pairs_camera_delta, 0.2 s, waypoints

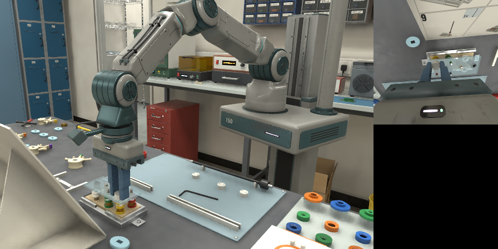R -146 145 655, -2 96 27, -78 -18 59, 21. Camera 385, 2 -96 -27

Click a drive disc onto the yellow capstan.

position x=+0 y=+0 z=+0 grip=-20
